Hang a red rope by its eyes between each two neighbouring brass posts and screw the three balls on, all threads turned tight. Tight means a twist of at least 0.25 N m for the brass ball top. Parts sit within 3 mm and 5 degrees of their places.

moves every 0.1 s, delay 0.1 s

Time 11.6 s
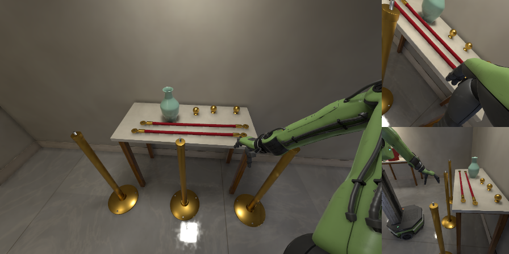C542 R557643361500600500471500596096t515488623i521606624m504606625r487607622e592534308

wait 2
Ri501500500r500489501
Ri502500500m501500500r500458494
Rm502500500r502436467
Rm502500500r503447447
Ri501500500r502475456
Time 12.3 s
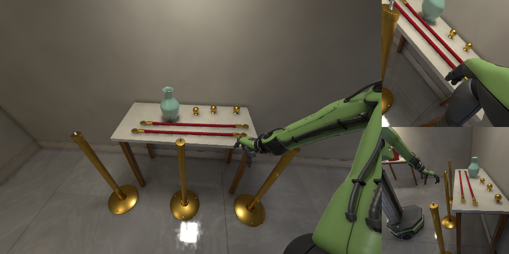C542 R557643361500600500471500596096t515488623i523605624m505606625r488552605e592534308

Rr501496477
Rr500499493
Rt500501500i500499500m500499500r500500495
R503495507501496498500t500509501i500488501m500491500r500501496
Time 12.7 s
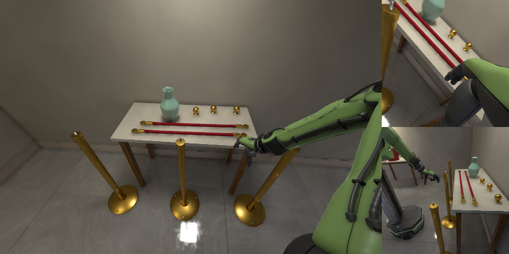C542 R557643361500600500471500596096t515488623i524605624m506606625r490539569e592534308

R508488519504489494500t500511501i500485501m500488500
R512480530507487491500t500515501i500487500m500488500
R515476536509489489500t500512500i500489500m500488500
R518477530509500496500t500513500i500488500m500488500
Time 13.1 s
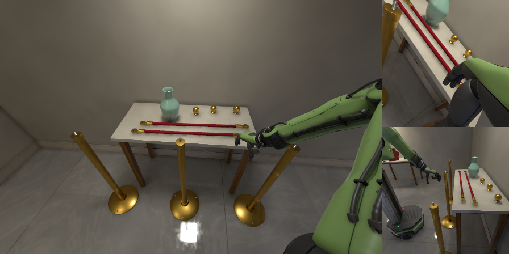C542 R560639368507600505460498592079t515499624i524591625m506595625r490540566e591532308

R520483517507512508500t500512500i500494500m500488500
R525488504506519517500t500506500i500495500m500494500
R528491498508519522500t500504500i500497500m500495500
R525494495510517524500t500503500
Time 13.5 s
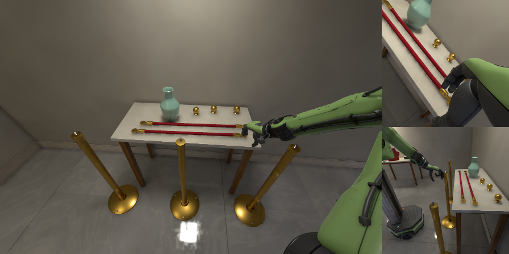C542 R568631376502599515471486595054t515513624i524581625m506582625r490540566e598534302

R517499495510516525500t501517498i499491499m500491498r500500498
R506504495510514525500t500504500i500497500m500497500r500499500
R495508497510513526500t500498500i500501500m501500500r500500501
R484509500510511527500m500503501r500500501
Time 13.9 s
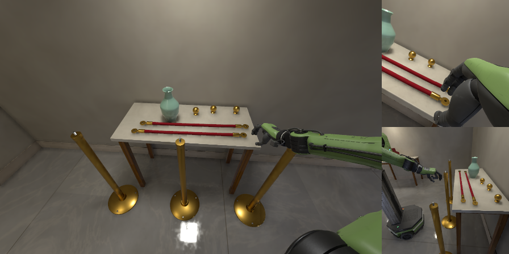C542 R574630376473591531502468595036t516523624i523574625m506575624r490540565e613557280

R475509503510509527500
R478503508510504513500m500501500
R489496512511499493500
R502489519514495480500
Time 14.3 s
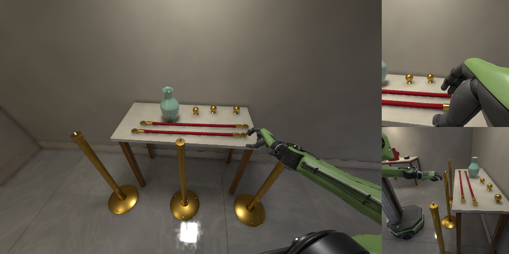C542 R566632377451573548525459588047t515516624i523578625m506578625r490540566e610588268

R510484525518492478500
R515479532521492480500
R517476537523495481500
R516477537522499483500
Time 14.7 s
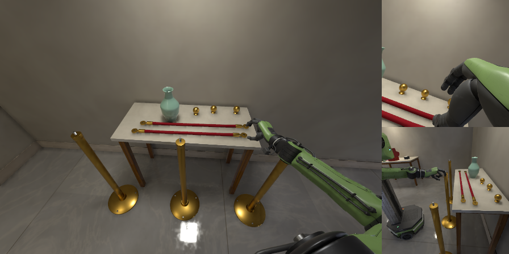C542 R570625390468570564499432574048t515516624i523578625m506579625r490540566e604598273

R513480534519502486500
R509486524513502490500
hold
hold
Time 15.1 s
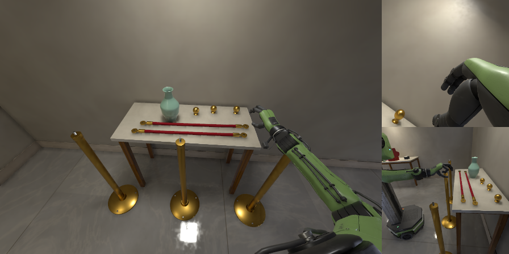C542 R576617402480558579486418556048t515516624i523578625m506579625r490540566e598604279

R500500500
hold
R500500501500500500500 B499500503
B495500513
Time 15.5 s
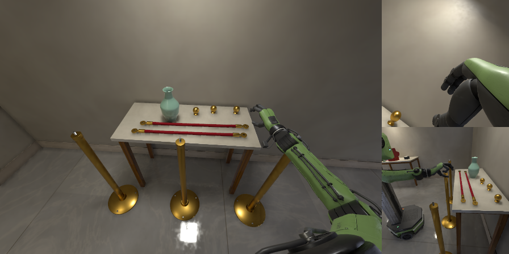C542 R576617402480558579487418556048t515516624i523578625m506579625r490540566e597604279

B489500526
R498499499 B483499540
B478499551
R498499499 B473499561
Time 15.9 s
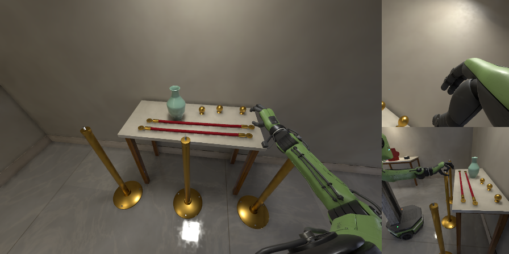C542 R575617402480557580487418556048t515516624i523578625m506579625r490540566e596604280

R499500500 B470498568
B467498576
B466498579
R499500500 B465497579
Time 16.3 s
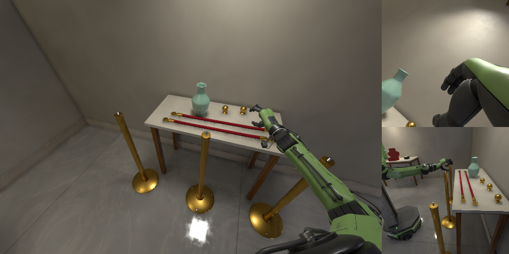C542 R575617402480557580487418556048t515516624i523578625m506579625r490540566e596604280

B466497580
B467498576
B470498569
B472498563
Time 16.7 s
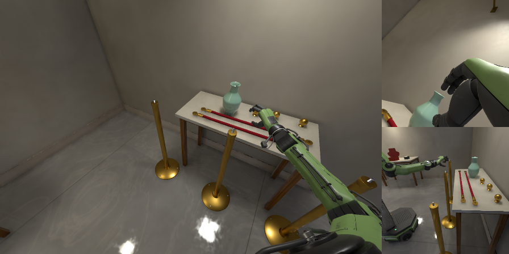C542 R575617402481557580487418556048t515516624i523578625m506579625r490540566e597605279

B476498555
B481499543
R501500500 B487499530
R502500501 B492499518
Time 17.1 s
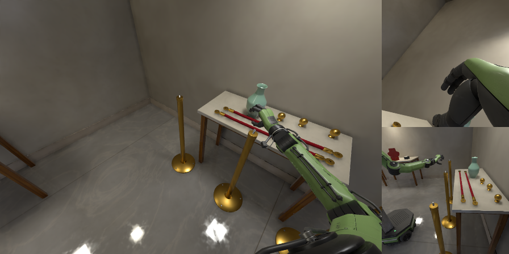C542 R575617402481557580487418556048t515516624i523578625m506579625r490540566e597605279

B498499507
R501500500 B507499501
B517499499
B528499500
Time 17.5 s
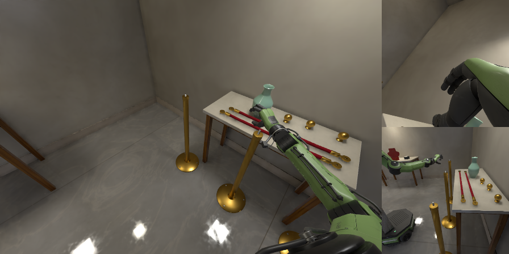C542 R575616402480557580487418556048t515516624i523578625m506579625r490540566e597604281

B537500501
B546500502
B553500501
B560500499
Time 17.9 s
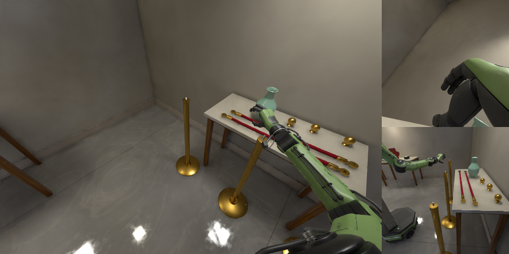C542 R575617402480557580487418556048t515516624i523578625m506579625r490540566e597604279

B565500498
B569500497
B571500496
B572500496
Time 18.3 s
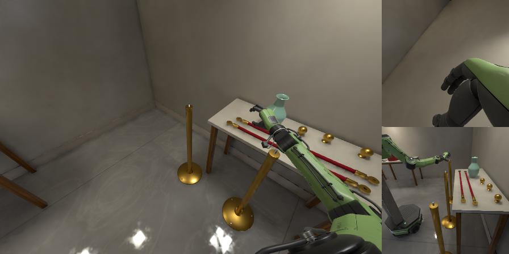C542 R576617402480557579487418556048t515516624i523578625m506579625r490540566e597604282

B571500496
R500500500 B569500496
B565500497
B560500497
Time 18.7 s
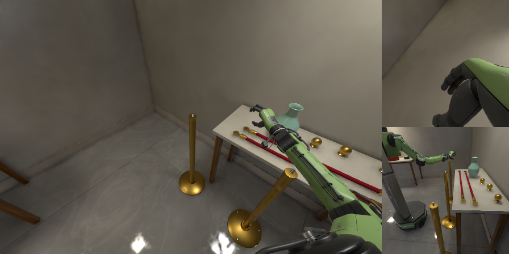C542 R576617402480558579487418556048t515516624i523578625m506579625r490540566e598604279

B553500497
B545500497
B536500498
B527500498
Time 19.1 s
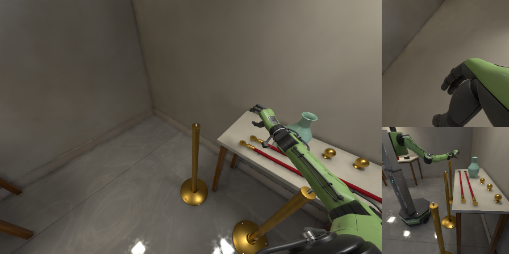C542 R576617402480558579486418556048t515516624i523578625m506579625r490540566e597604280

B518500499
hold
hold
hold
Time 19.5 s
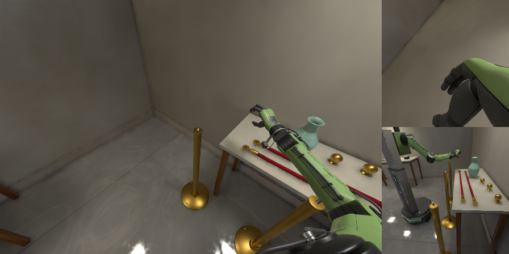C542 R576617402480558579486418556048t515516624i523578625m506579625r490540566e598604278

hold
hold
hold
hold
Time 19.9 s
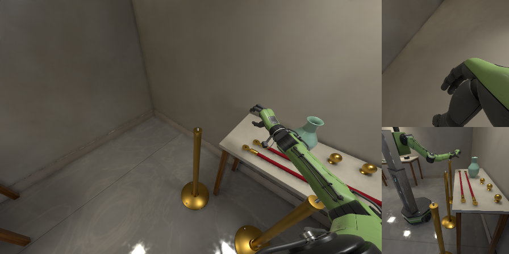C542 R576617402480557579487418556048t515516624i523578625m506579625r490540566e597604279

hold
hold
hold
R503515498494505500500
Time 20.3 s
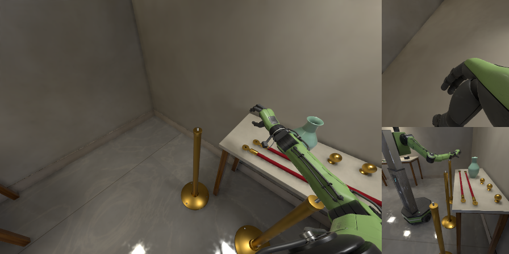C542 R576617402480557579487418556048t515516624i523578625m506579625r490540566e597604279

R506529495488511500500
R508539493484517501500
R509540494482520502500
R509539494482522503500
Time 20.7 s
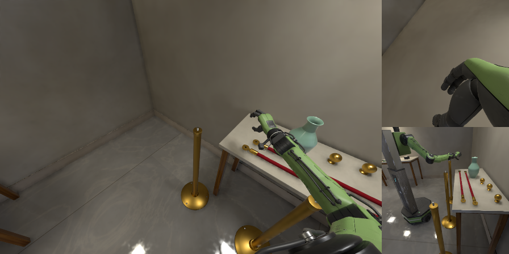C542 R579629400493570571498429570048t515516624i523578625m506579625r490540566e595609277

R508537495482522504500
R508534496482523505500
R508532496481523506500
R508530497481522506500
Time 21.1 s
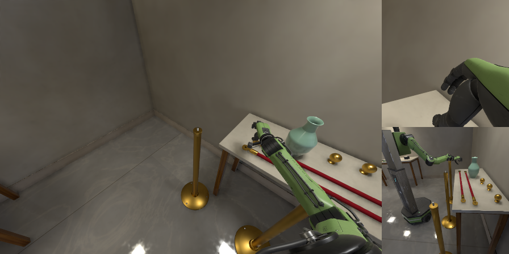C542 R583644398506585553523447582048t515516624i523578625m506579625r490540566e588614279

R508530497481521507500
R508528498482519507500
R508526498483517507500
R507522497487514506500
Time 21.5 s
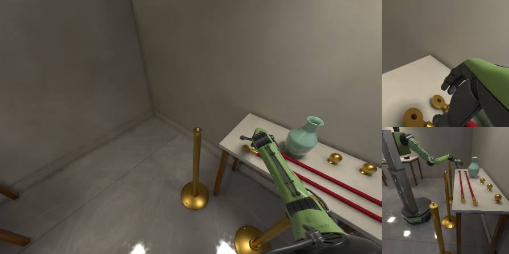C542 R586657395509596526552473581048t515516624i523578625m506579625r490540566e577618288

R506518497490511505500
R504511498494506503500
hold
hold
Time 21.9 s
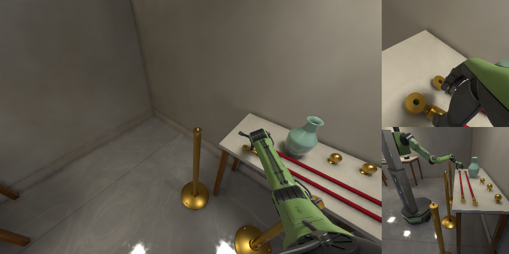C542 R588665394505599510566490574048t515516624i523578625m506579625r490540566e571616296

hold
hold
R504507496t500503500i500497500m500496500
R507514493499500499500t500509499i500496500m500496499r500500499
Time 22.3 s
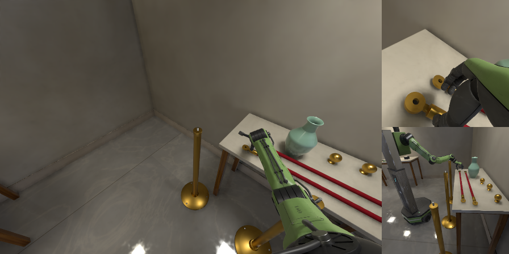C542 R588665394505599510566489574048t515516624i523578625m506579625r490540566e571616296

R507519493498499500500t500503500i500497500m500497500r501500500
R504519496t500510498i500495499m500495499r500500499
R501517498t500498501i501500500m500500501r500500501
R500513500500499501500i500501500
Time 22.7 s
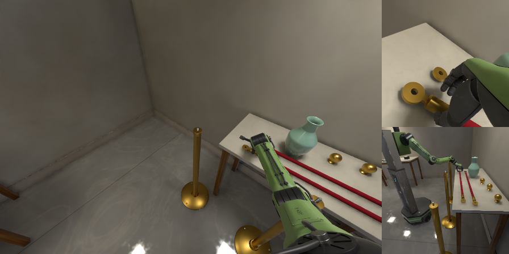C542 R590671392505600508565490575038t515522624i523574625m506574625r490540566e571617295

R500508500t500495501
hold
hold
hold
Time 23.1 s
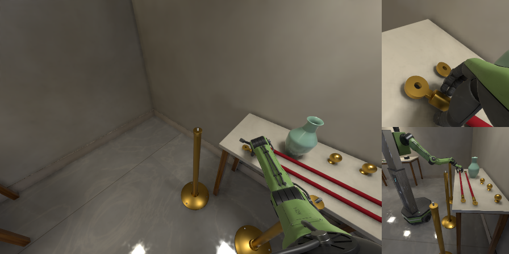C542 R590675391504600508565491576041t515519624i523575625m506575626r490540566e570617295

Rt500506500i500496500m500494500
hold
Ri500496500m500494500
Rt500504500i500496500m500494500
Rt500504500i500496500m500494500
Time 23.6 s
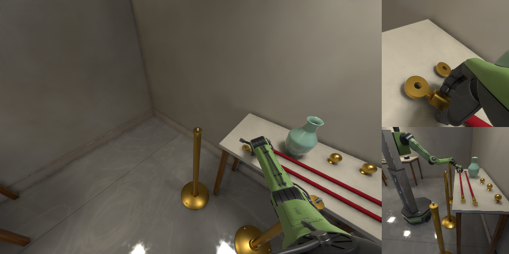C542 R590675391504600508565491576030t515525624i523571625m506569626r490540566e570617295

Rt500504500i500496500m500494500
Rt500499500i500496500m500499499
Ri500496500m500500499
Ri500496500
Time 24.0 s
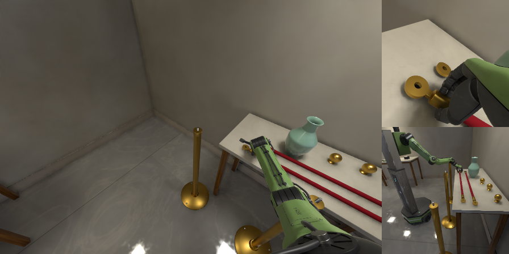C542 R591675391504600508565491576025t515525625i523566625m506565626r490540566e570617295

Ri500498500
Rt500510498i500498499m500496499r500500499
Rt501518495i499495498m500492497r500500497
Rt502524493i499491497m499490496
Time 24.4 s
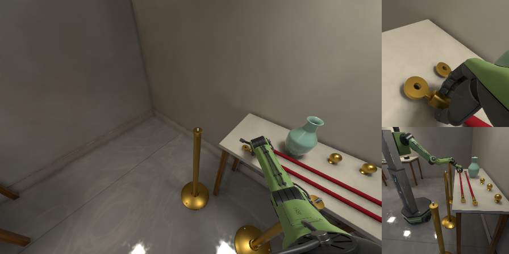C542 R591675391504600508565491576024t515526624i524565625m507565625r490540566e570617295

Rt502521493m499490496r500500497
R499493500t502520494i499490497m499489496r500500497
R499483500499501499500
R500470501499502498500r500500497
